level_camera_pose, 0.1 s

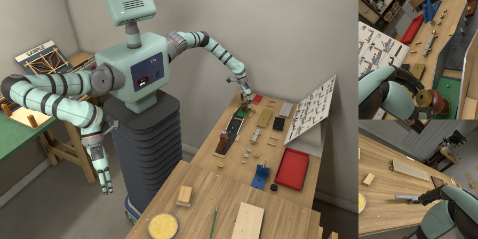R -252 660 533, 1 100 0, 28 0 -96, 81, tips 13 -10 103, 18 89 104, 3 90 105. L 364 995 1372, -1 100 1, -53 -2 85, 31, tips 13 -18 104, 20 -61 105, 5 -61 105. Base. Camera 1081, -3 63 77, 100 5 0
R437665383501600500528500404081t500500500i500500500m500500500 L591749593499600501447498585031t500500500i500500500m500500500 B500500500

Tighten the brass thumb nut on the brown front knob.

R437665383500600500529500404081 L591749592500600500430500571031t500499500
